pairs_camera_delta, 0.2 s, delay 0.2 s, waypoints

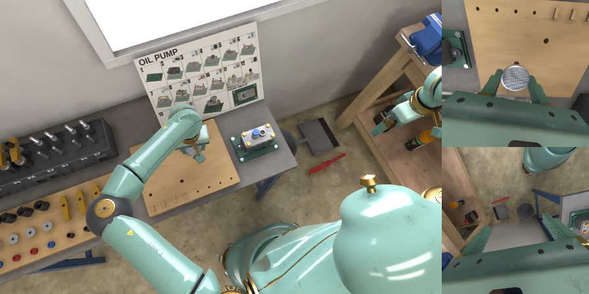R 504 -64 788, 0 35 94, -93 36 -13, 110. L -93 5 902, 1 35 94, -98 19 -6, 54. Base. Camera 953, 0 -35 -94

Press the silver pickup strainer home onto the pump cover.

R: position x=+0 y=+0 z=+0 | L: position x=+103 y=-53 z=-59 rotation rx=-0.2 ry=-0.1 rz=+0.6 grip=-11 | base forward=+0 left=+0 turn_left=+0.0
